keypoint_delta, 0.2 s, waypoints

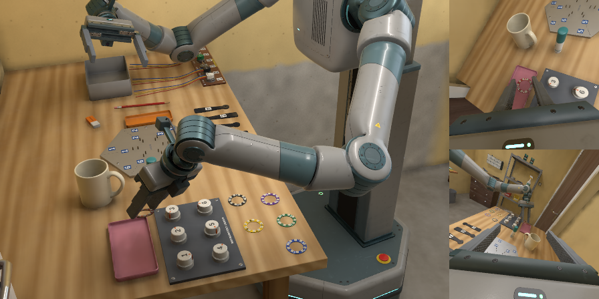R -296 587 1332, 32 23 -92, -88 -30 -38, 128. L -203 754 922, -50 82 26, 68 19 71, 44. Camera 840, -2 55 83, 100 3 0

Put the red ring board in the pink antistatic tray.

R500500500500500500500500500 L500516481466479506491490503
